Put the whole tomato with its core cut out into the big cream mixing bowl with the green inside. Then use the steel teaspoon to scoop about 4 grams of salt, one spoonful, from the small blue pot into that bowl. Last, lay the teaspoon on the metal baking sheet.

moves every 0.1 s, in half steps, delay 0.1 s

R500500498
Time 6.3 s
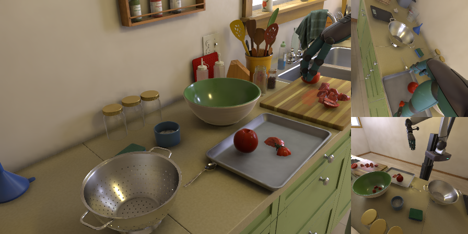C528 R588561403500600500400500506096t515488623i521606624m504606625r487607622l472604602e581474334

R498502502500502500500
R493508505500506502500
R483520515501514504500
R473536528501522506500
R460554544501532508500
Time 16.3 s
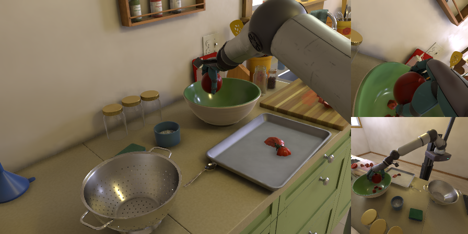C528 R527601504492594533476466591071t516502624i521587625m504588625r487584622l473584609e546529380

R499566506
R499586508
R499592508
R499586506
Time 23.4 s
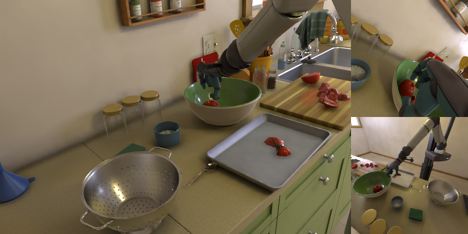C528 R522599474489596525462473588023t516518607i517569608m506543574r490540566l478539560e562503371

R493524440498492500500t500498500i500499500
R491536427496490497500t500502500
R490548409494488497500
R487558394494484497500
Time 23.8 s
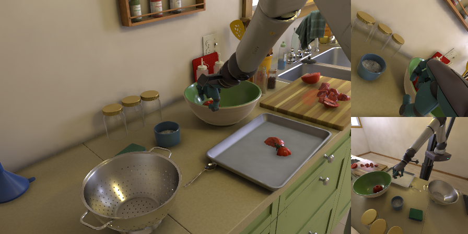C528 R520604462488597523456475586019t517522607i517568608m506543574r490540566l478539560e551500365

R486562388494484497500t500504498i500496498m500500499r500500499l500501499e452500471
R485564390492484497500t501501500i500501500m500501500r500501500
R487566392493484495500t501501500i500501500m500501500
R489560401495484495500t500500501m500500501
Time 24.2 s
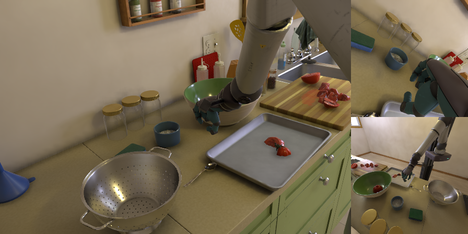C528 R516615442488598518447479582015t517525606i517567607m506544574r490540566l478539559e542500360

R490552411495486495500
R492536431496490497500e479508492
R496524453496492499500e491504496
R499510473e498502500
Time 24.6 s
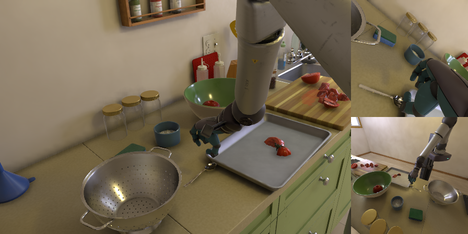C528 R514624427490598515440482578015t517526607i517568607m506544575r490541566l478539559e535502357

R500504488
hold
hold
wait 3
R497506495500498500500
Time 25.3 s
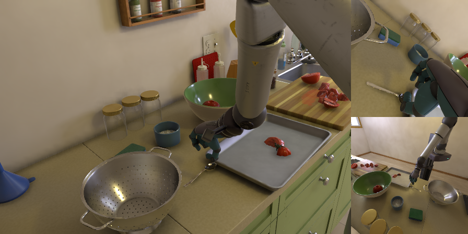C528 R514625425489599513439483577015t517526607i517568607m506544575r490541566l478539559e534502357

R492516490
R481532482500496500500
R474544475500494500500
R468554472500494500500
